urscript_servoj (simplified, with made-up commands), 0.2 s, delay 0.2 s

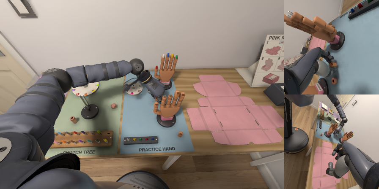R joints 117 78 -100 87 131 -95 -69, 441 -409 277, 0 0 -100, 8 100 0, 14, tips 17 26 106, 17 67 108, 6 43 74, -10 40 66, -21 39 60. L joints 69 39 -81 91 103 -56 -78, 536 80 31, 29 -11 -95, 37 93 0, 13, tips 15 -33 125, 23 -62 125, 6 -60 125, -10 -41 60, -22 -40 54. Torso joints 646. Base. Head 19 50. Camera 123 25 551, 61 21 -77, 32 -95 0
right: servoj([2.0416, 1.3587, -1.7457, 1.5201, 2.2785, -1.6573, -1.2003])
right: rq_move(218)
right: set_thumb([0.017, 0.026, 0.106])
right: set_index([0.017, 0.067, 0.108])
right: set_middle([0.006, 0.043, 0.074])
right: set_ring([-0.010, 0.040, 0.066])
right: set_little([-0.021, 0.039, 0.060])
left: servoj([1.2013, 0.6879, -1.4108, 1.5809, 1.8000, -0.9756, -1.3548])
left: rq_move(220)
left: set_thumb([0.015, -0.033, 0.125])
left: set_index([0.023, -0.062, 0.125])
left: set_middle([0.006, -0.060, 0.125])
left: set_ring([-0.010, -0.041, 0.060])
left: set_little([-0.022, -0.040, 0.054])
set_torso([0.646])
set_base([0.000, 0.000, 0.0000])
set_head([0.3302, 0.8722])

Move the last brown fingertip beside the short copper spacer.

right: set_thumb([0.016, 0.027, 0.106])
right: set_middle([0.006, 0.044, 0.073])
left: servoj([1.1824, 0.6825, -1.4128, 1.5699, 1.7925, -0.9626, -1.3677])
left: rq_move(255)
left: set_thumb([0.015, -0.039, 0.122])
left: set_index([0.023, -0.058, 0.124])
left: set_middle([0.006, -0.057, 0.124])
left: set_ring([-0.010, -0.041, 0.059])
left: set_little([-0.021, -0.040, 0.054])
set_base([0.000, 0.000, -0.0001])
set_head([0.3290, 0.8725])
